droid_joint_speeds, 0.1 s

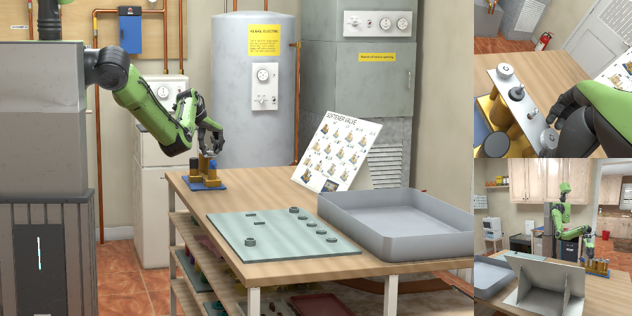R joints 31 29 84 -90 42, 588 -439 954, -2 -1 -100, 61 -79 0, 36, tips 14 21 124, 24 72 125, 6 72 125, -10 40 66. Torso joints 743. Base. Camera -1959 -489 1401, 98 -2 -18, -2 -100 0

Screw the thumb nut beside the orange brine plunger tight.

[-0.02, -0.02, 0.02, 0.09, -0.22, 0.71, 0.000, 0.010, 0.000, 0.000, -0.010, 0.000, 0.000, -0.010, 0.000, 0.000, 0.000, 0.000, 0.000, 0.000, 0.000, 0.00]
